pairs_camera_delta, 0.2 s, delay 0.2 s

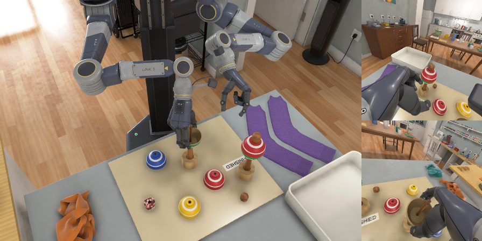R 33 54 1044, 24 69 68, -35 72 -60, 71, tips 15 4 124, 24 91 125, 6 89 125, -10 43 56, -22 42 51. L 176 -35 1027, -26 96 12, -93 -28 22, 29, tips 15 -17 124, 15 -77 126, 7 -44 74, -10 -41 66, -22 -39 59. Base. Camera 1016, 0 -64 -77

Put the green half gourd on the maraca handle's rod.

R: position x=+0 y=+0 z=+0 grip=+10 thumb thumb_x=+0 thumb_y=-6 thumb_z=+0 index index_x=+0 index_y=+5 index_z=+0 middle middle_x=+0 middle_y=+5 middle_z=+0 ring ring_x=+0 ring_y=-1 ring_z=+0 little little_x=+0 little_y=+0 little_z=+0 | L: grip=+1 thumb thumb_x=+0 thumb_y=+0 thumb_z=+0 index index_x=-1 index_y=+0 index_z=+0 middle middle_x=+0 middle_y=+0 middle_z=+0 ring ring_x=+0 ring_y=+0 ring_z=-1 little little_x=+0 little_y=+0 little_z=+0 | base forward=+0 left=+0 turn_left=+0.0
